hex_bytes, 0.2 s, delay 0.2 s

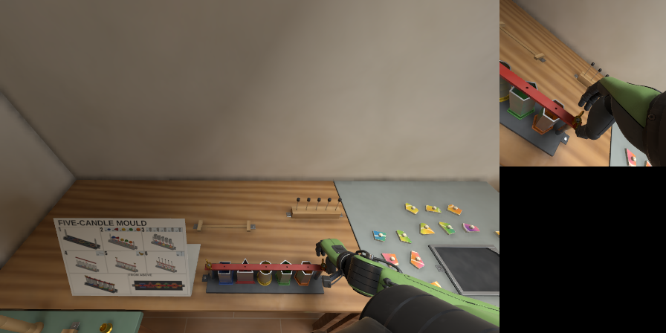R 245 693 270, 2 100 1, -6 -1 100, 38, tips 10 21 123, 24 74 125, 6 74 126, -10 40 66. Base. Camera 1612, 0 69 72, 100 0 0

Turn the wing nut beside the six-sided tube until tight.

8388928037B684F84788F81A808806800800800800800800800800800800800800
